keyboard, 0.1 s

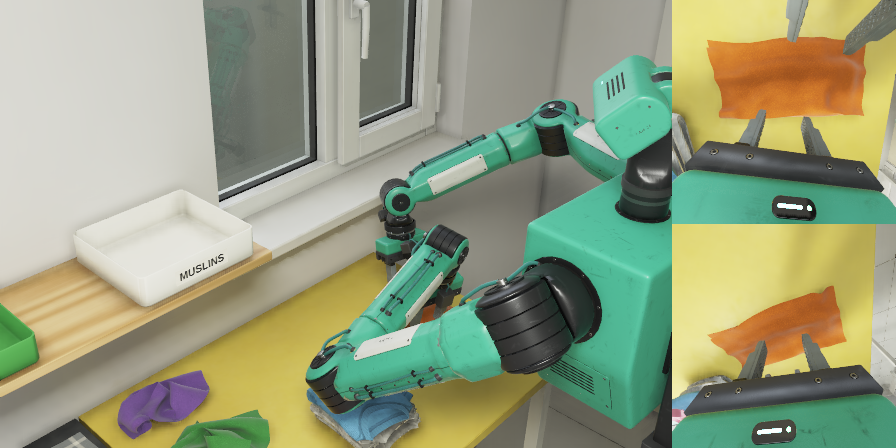R 154 1039 1561, 11 98 -19, 86 0 51, 52. L 193 1058 1458, -12 98 17, 85 1 53, 52. Base. Camera 1907, 0 49 87, 100 0 0

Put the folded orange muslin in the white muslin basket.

R> a6 f9 s5 q3 L> d1 f6 w3 q2
